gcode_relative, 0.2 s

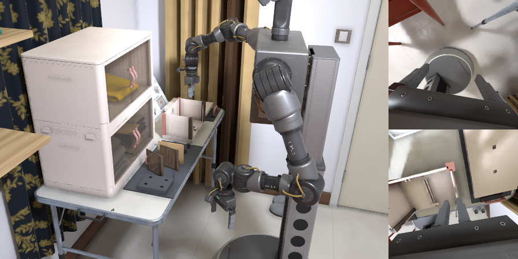R 484 -609 187, 1 0 -100, -14 -99 -1, 18. L 209 210 -10, 0 -1 -100, 65 -76 1, 110. Base. Camera 122 1481 1006, 14 -89 -44, -99 -17 2

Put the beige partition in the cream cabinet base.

T1 G91 G1 X1.8 Y30.8 Z19.2 A0.0 B-0.1 C0.0 S21.1
